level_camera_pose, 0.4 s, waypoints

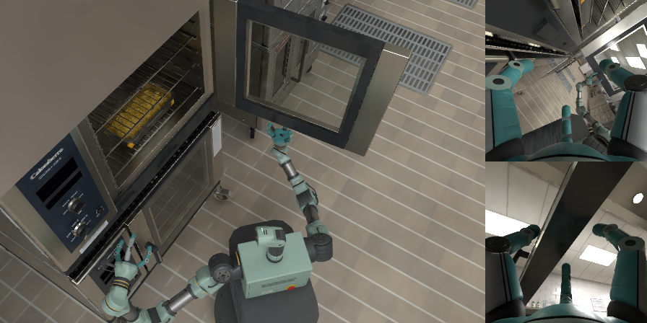R 216 1619 1249, -4 -100 -6, -43 7 -90, 91, tips 0 -53 146, 47 26 147, -46 27 147. L -394 1678 690, 18 0 98, 11 -99 -2, 111, tips 0 64 147, 55 -32 147, -56 -32 147. Camera 2709, 2 84 54, 100 -2 0
R554905562496400494457507410091t500500500i500500500m500500500 L401920422518500598511401498111t500500500i500500500m500500500

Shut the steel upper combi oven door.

R536905547492403476436523427088t500504500
